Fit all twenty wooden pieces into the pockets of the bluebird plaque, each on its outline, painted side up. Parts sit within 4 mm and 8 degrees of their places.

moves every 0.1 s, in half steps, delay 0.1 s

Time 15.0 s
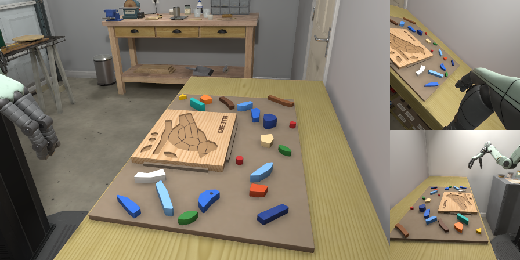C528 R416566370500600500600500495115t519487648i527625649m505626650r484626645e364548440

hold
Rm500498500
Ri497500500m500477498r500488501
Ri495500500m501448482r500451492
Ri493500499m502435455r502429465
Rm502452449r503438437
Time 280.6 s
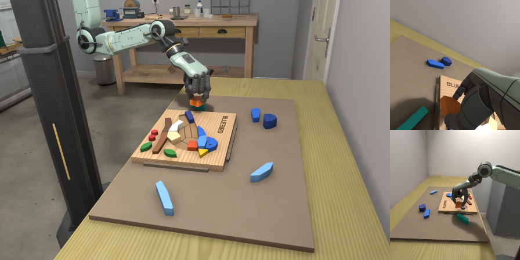C528 R498602506503600498571496430022t520527649i520582650m508553576r487551568e396559563

R490500457499536503500
R491500459499536503500
R491500459498536501500
R491500459498536501500
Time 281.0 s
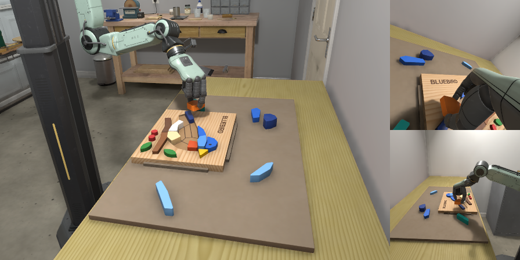C528 R496602496502600497549496413022t520527649i520582650m508553576r487551568e400559561

R489500459501536502500
R491498459501536502500
R490500457498536501500
R491500459498536501500
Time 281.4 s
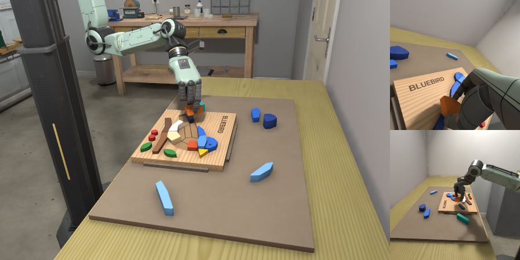C528 R494603486501600497523497403022t520527649i520582650m508553576r487551568e407559557

R491498459500536500500
R491498459500536500500
R491500459499536503500
R491500459499536503500
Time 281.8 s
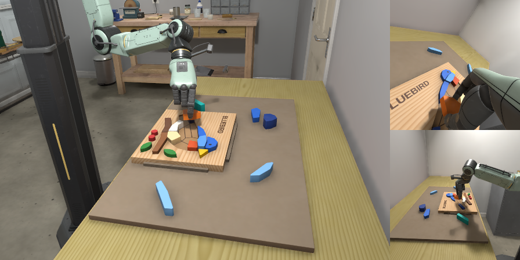C528 R492602477500600497495497400022t520527649i520582650m508553576r487551568e415558552

R490500457500536500500
R490500457500536500500
R491500459501536502500
R491498459501536502500
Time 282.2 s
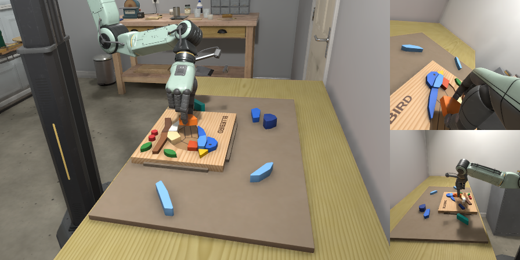C528 R489603468499600497467497406022t520527649i520582650m508553576r487551568e424555546

R490498457498536501500
R491500459498536501500
R491500459500536500500
R492498461500534500500
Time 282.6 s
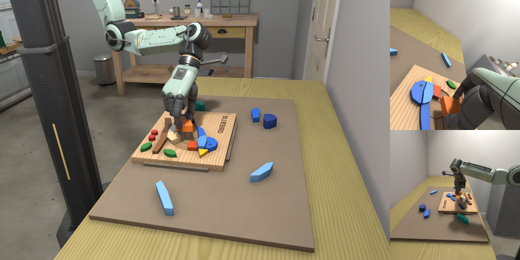C528 R487603458499600497442497419022t520527649i520582650m508553576r487551568e433551537

R493498465500530500500
R493500471500526500500
R495504477501520502500
R497510484501514502500
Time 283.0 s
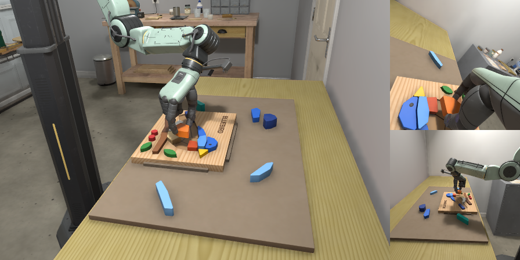C528 R486603451498600498427497432022t520527649i520582650m508553576r487551568e439546530

R497512490500508500500
R497508497
hold
hold
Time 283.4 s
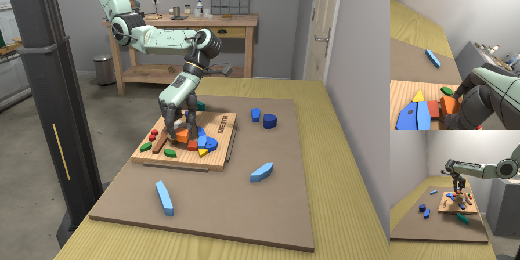C528 R485605450498600498424497435022t520527649i520582650m508553576r487551568e440545528

hold
R502506499500502500500
R501512497
hold
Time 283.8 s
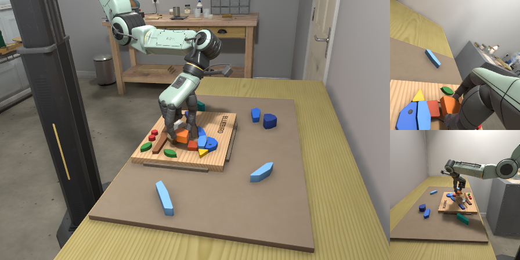C528 R485606450497600498424497436022t520527649i520582650m508553576r487551568e441544528

hold
hold
hold
hold
R500504500498502501500
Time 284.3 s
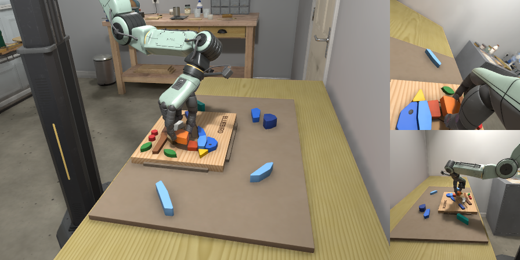C528 R485606450498600498424497436022t520527649i520582650m508553576r487551568e441544528

R498506501
R498508501
R498510501
R501510502
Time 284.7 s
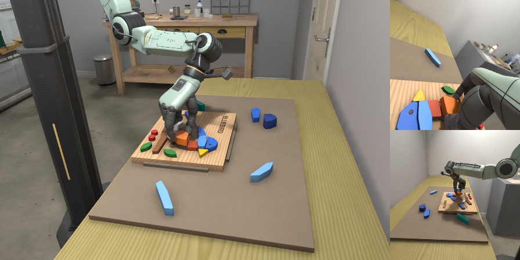C528 R485608450497600497423496436022t520527649i520582650m508553576r487551568e441544528

R503508501
R503508503500498500500
R503510503
R501512502
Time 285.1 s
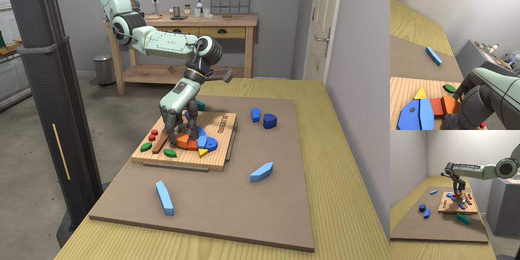C528 R486610450497600497424496436022t520527649i520582650m508553576r487551568e441544528

R500510500t502511498i501489498m500501499r500501500
R497506499
hold
R499500498
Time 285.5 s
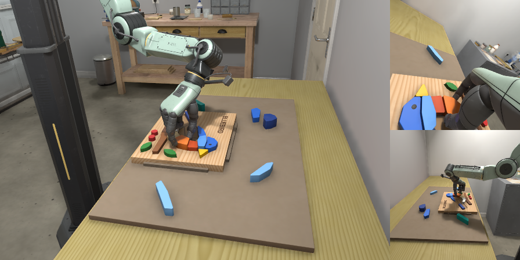C528 R485612450497600497424496436022t520527649i520582650m508554575r487552568e441544528

hold
hold
hold
R500502500t500505499i500495499
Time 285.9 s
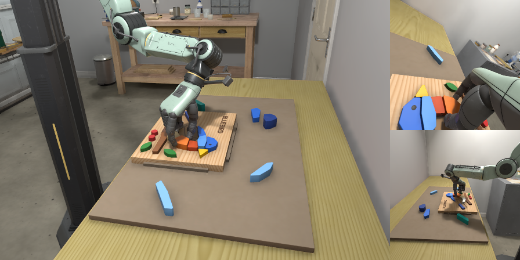C528 R486612450497600497424496436022t521527649i520582650m508554575r487552568e441544528

Rt500499500i500499500
Ri500501500
hold
Rt500499500i500501500
Ri500501500
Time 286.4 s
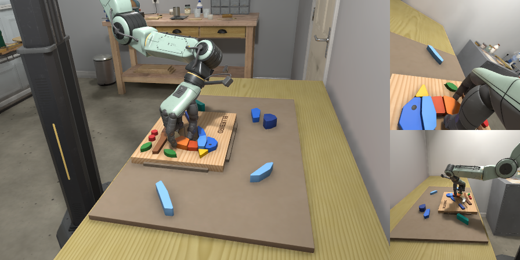C528 R486612450497600497424496436026t520524649i520584651m508554575r487552568e441544528

Rt500495500i499505500m500500501r500500501
R498498501i500507500m500499506r500498505
R498494501t500497500i500505499m500499507r500497508
R500484500t499500500m500500507r500497508
R500474500t499502500m500500507r500499506
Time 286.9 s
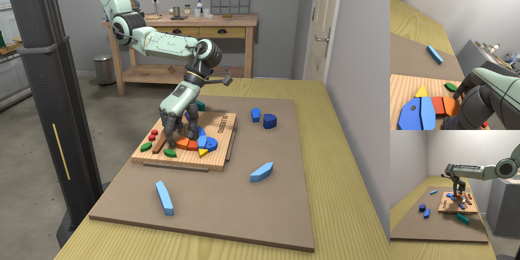C528 R485611450497600497424496436032t520520649i520590650m508553582r487549575e441544528

R499468498500496500500m500500506r500500504
R500468494501490502500m500499505r500500503
R498476488503482501500t500501500i500499500
R496490482503474501500m500500502
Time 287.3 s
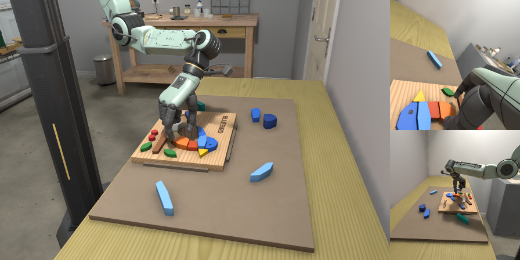C528 R485604448497600498429496430030t519522649i520590650m508552588r487548579e439545529

R495498478501468504500
R496500476501466504500
R496500476503466503500
R497500478501468502500
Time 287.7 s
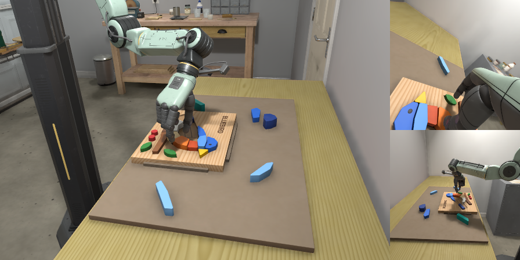C528 R484604443494600499449497414029t519523649i520589650m508553589r487548579e435547530

R498500480501472502500
R497500484501476502500
R501500489500482500500
R500500494500488500500
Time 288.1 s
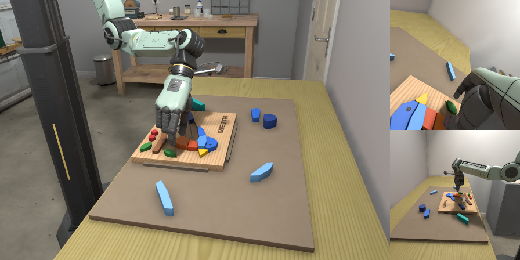C528 R484604440493600499466497406029t519523649i520589650m508553590r487548579e432549530

R499500496
R499500498498498501500
hold
R500500500
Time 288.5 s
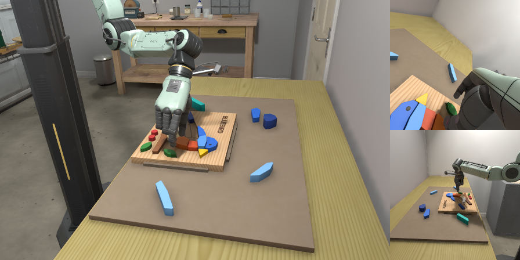C528 R484604439493600498469496405029t519523649i520589650m508553590r487548579e432549530

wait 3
R500498500
Re500508500
Re500514500
Re500518500
Re501522497
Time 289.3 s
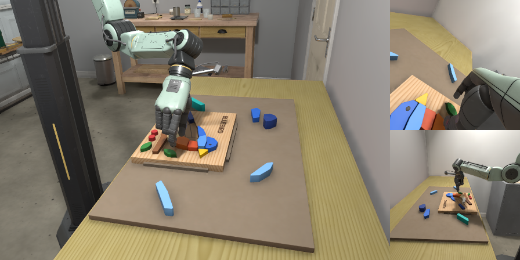C528 R484604439493600498469496405029t519523649i520589650m508553590r487548579e432552530

Re501526497
R500498500e501528497
Re503530497
Re503532497
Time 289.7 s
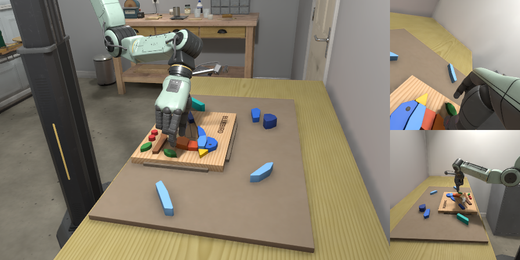C528 R484604439493600498469496405029t519523649i520589650m508553590r487548579e432558530

Re504534494
Re504536494
Re506536494
Re506536494
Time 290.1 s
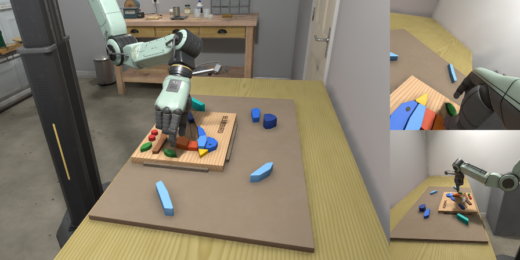C528 R484604439493600498469496405029t519523649i520589650m508553590r487548579e433566529

Re508536491
Re508536491
Re508534491
Re510532491
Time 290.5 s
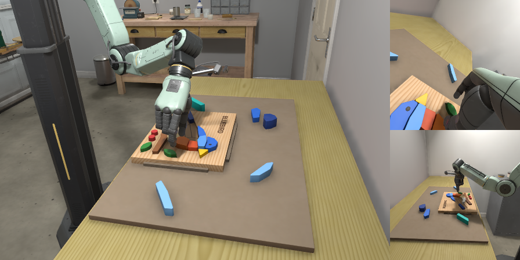C528 R484604439493600498469496405029t519523649i520589650m508553590r487548579e434574528

Re510532491
Re510532491
Re510532491
Re511532488
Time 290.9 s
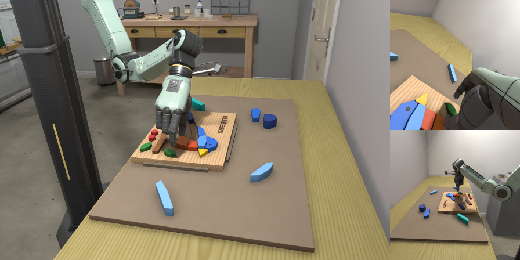C528 R484604439493600498469496405029t519523649i520589650m508553590r487548579e436581526

Re511532488
Re509528489
Re508522491
R500500500e508516491
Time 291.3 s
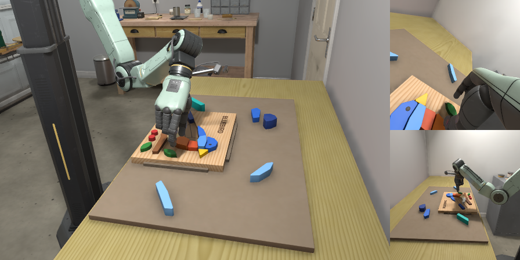C528 R484604439493600498469496405029t519523649i520589650m508553590r487548579e439587523

Re506514494
hold
R500502500e503508497
Re503508497
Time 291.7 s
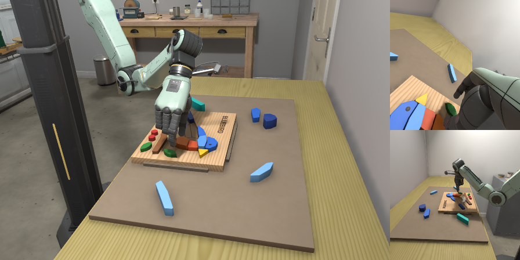C528 R484604439493600498469496405029t519523649i520589650m508553590r487548579e440590523

hold
hold
hold
R500502500500498500500i500501500
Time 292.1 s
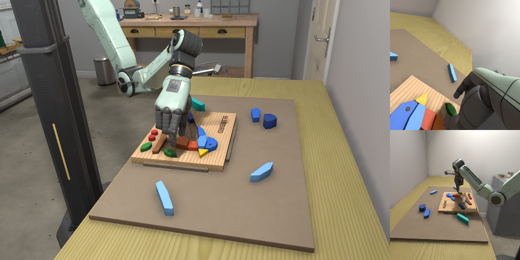C528 R484604439493600498469496405029t519523649i520589650m508553590r487548579e440590522

R499502498500494500500t500504500i500497500
R500500494501490502500t500505500i500496500
R498500488501484502500t500505500
R497502484501476502500t500505500i500496500
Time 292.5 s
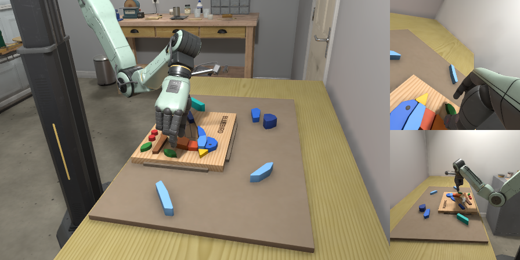C528 R484604437492600498477496403024t520527649i520586650m508553590r487548579e439591522

R498502480501470504500i500496500
R496500476501466504500t500499500i500499500
R496500476501464502500t500506499i500495499m500500499r500500499
R496502476499464503500t500501500i500500501m499500500r500500501
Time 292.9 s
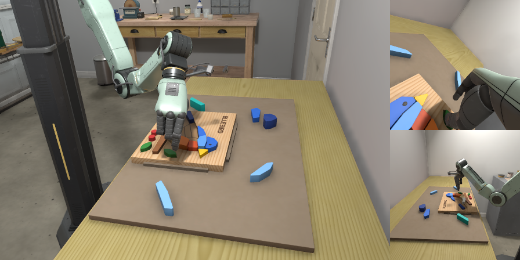C528 R483604432490599497502497400020t520529649i520583650m508553589r487548579e435591520

R496500476499464503500t500503499i500498500r500501500
R496498476499462503500t500510498i501490498m500500498r500500498
R496500474499462503500t500499500i500499500m500500501r499500500
R495500477497464505500m500500501r500499501
